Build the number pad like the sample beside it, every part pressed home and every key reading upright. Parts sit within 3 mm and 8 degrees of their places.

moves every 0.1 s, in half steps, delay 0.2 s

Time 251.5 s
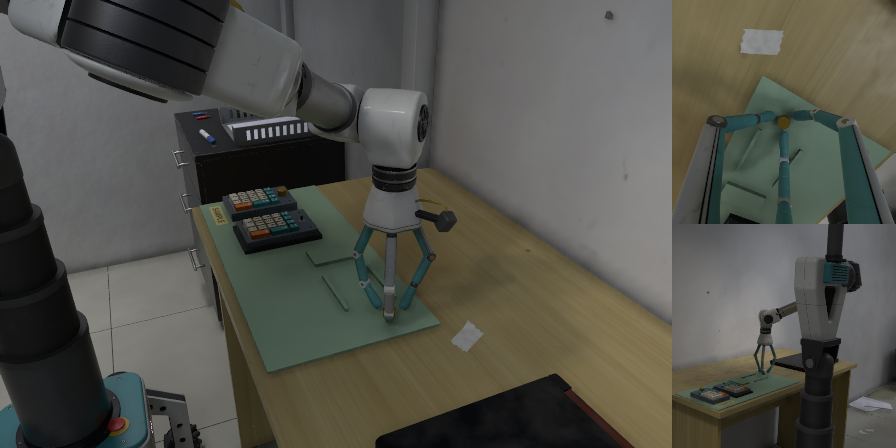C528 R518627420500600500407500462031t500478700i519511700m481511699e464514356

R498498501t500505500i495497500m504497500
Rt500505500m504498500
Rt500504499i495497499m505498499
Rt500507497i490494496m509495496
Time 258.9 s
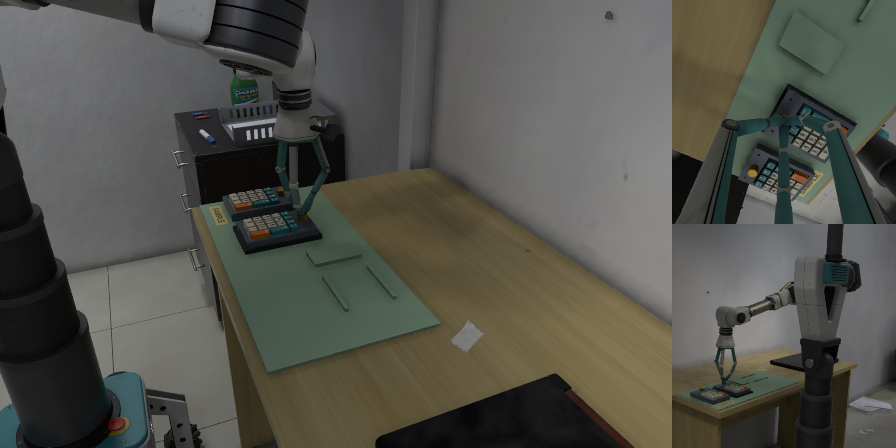C528 R480620491501600501407501464000t500494700i504502700m495502700e477521403

R498544501t500506498i490494497m509495497
Rt500509497i486492496m513492496
hold
R498542499
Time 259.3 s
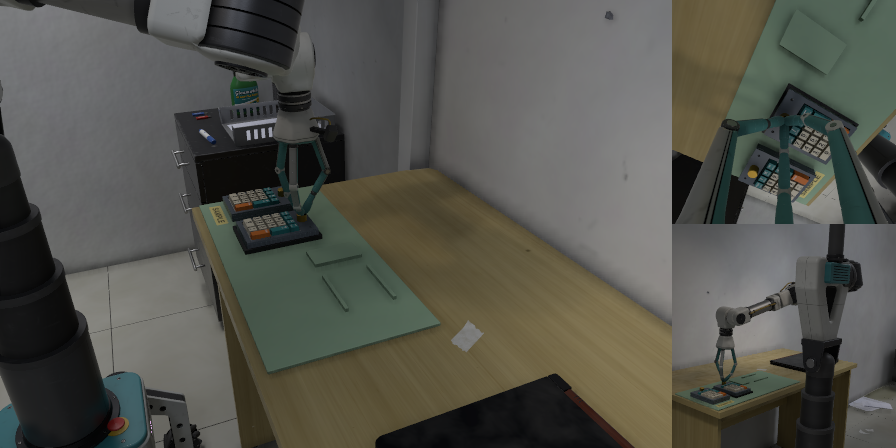C528 R480620491501600501407501464000t500495699i505503699m495503699e477521403

hold
hold
R498522499
R498504499t500507497i487492496m512493496
R498490499t500498499i496498498m503498498
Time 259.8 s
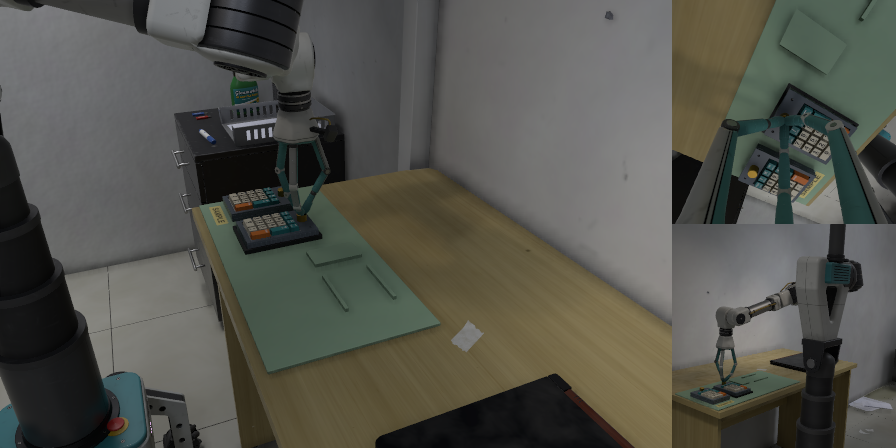C528 R480620491501600501407501464000t500495699i505503699m495503699e477522404

R498478499t500482500i514508500m486508500
R496458501t500471501i526515500m475515500
R494438500t500474501i525515501m475515501
R490420501e508454490
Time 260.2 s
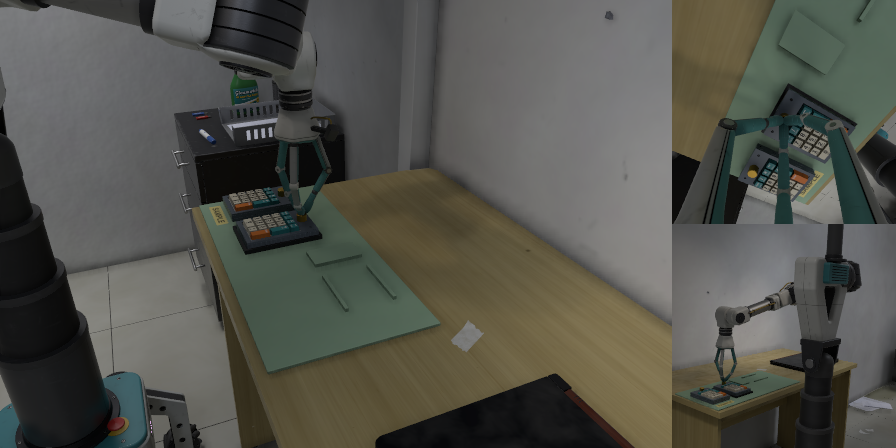C528 R480620491500600500407500464004t500489698i506503698m493503698e477521403

R486410502
R472414503
R460430505
R447456504
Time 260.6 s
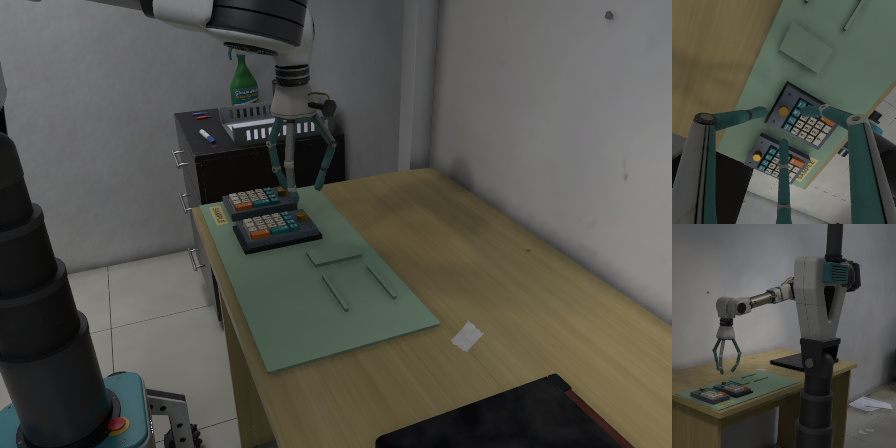C528 R480607491501600501407501464060t500463699i531518699m469518699e478514401

R439480506
R436494507
R434498507
R440498508501500502500
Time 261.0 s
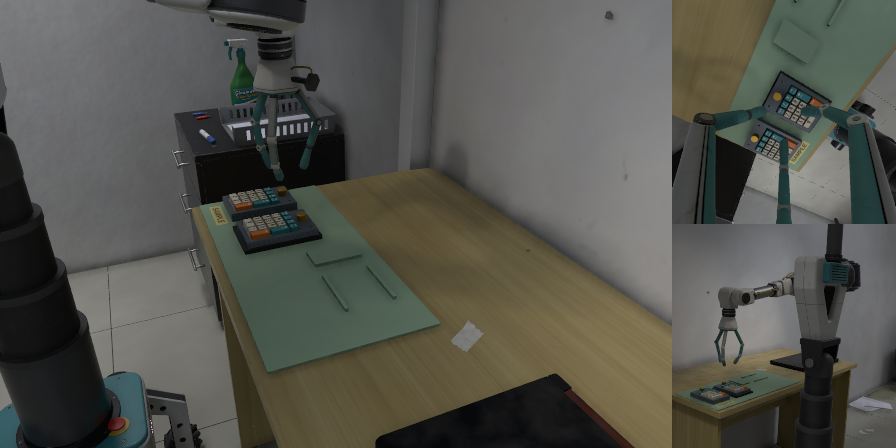C528 R472598491501600500407501464060t500463699i531518699m469518699e479510401

R446498506
R460500505
R472500503
R484500502
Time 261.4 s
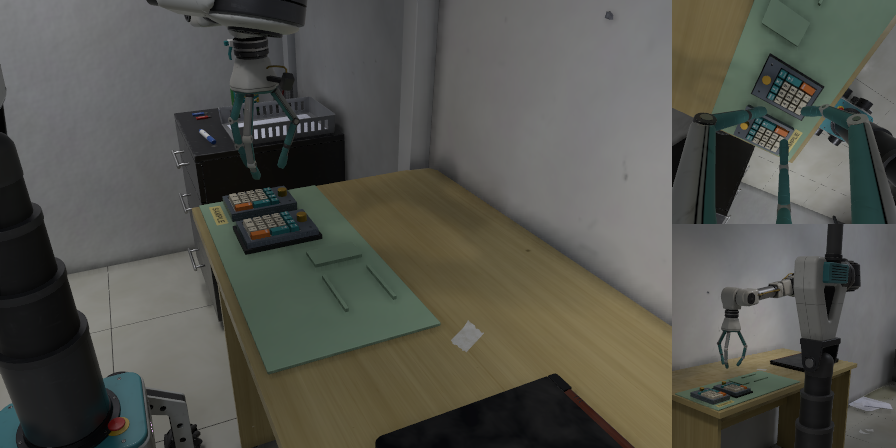C528 R461598492500600501407500464060t500463699i531518699m469518699e479511403

hold
R496498501
hold
hold
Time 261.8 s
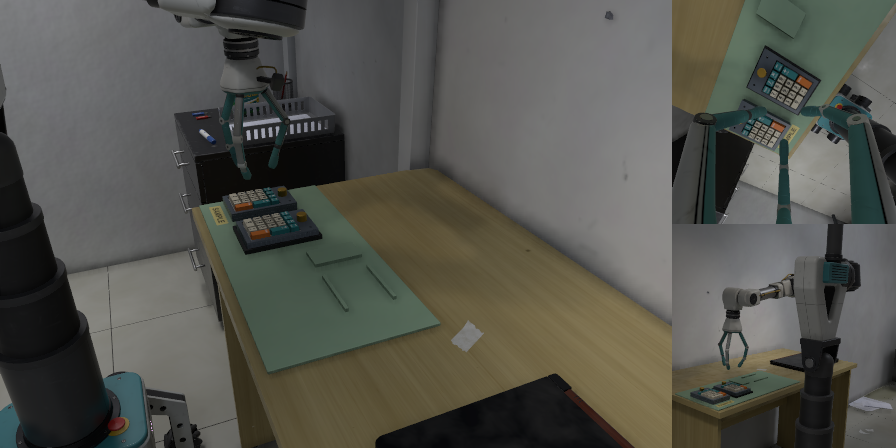C528 R458598493500600501407500464060t500463699i531518699m469518699e479512404

hold
hold
hold
hold
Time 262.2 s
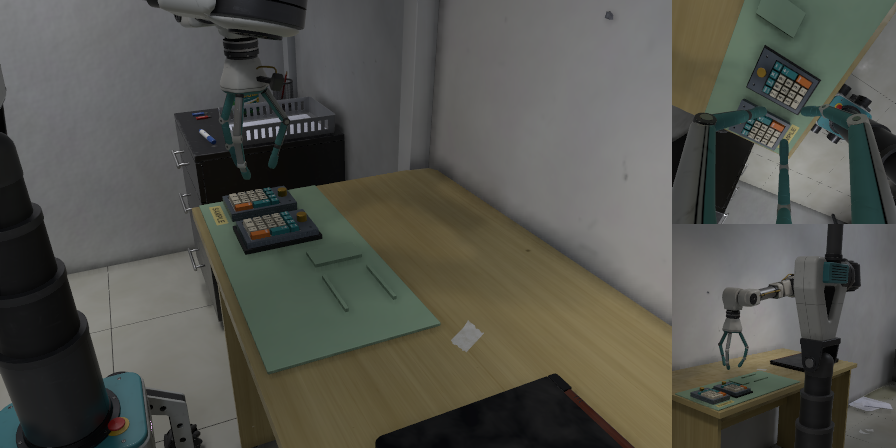C528 R458598493500600501407500464060t500463699i531518699m469518699e479512404

hold
hold
hold
hold
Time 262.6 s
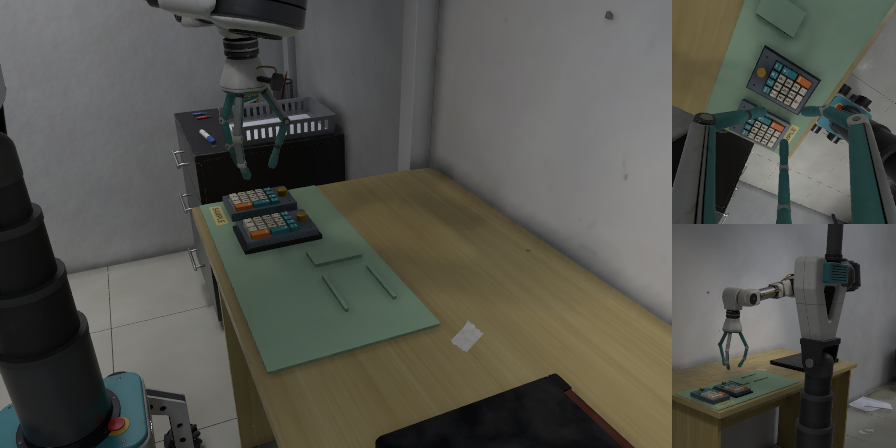C528 R458598493500600501407500464060t500463699i531518699m469518699e479512404

done
